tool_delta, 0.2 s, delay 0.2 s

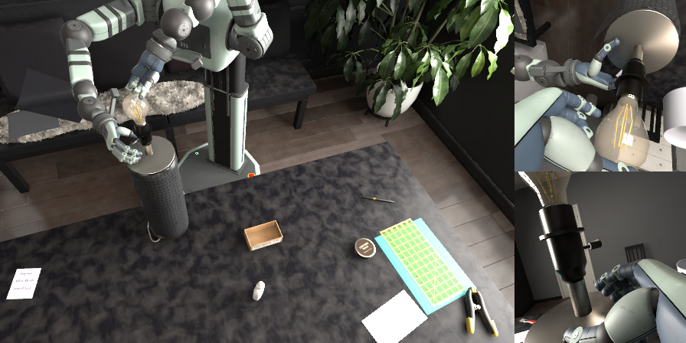R -271 767 626, 93 34 -16, -6 -28 -96, 56, tips 16 6 105, 18 74 106, 3 75 105, -9 77 102. L -251 600 634, -28 25 -93, 55 -75 -37, 47, tips 13 1 105, 12 -80 105, 5 -37 62, -8 -34 55. Camera 1200, 5 81 59, 100 -7 0

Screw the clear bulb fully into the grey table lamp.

R497500502500499501502t497499500i500500500m500499500r499499500 L504502503500500500498t500499500i501503500m500500500r500500500
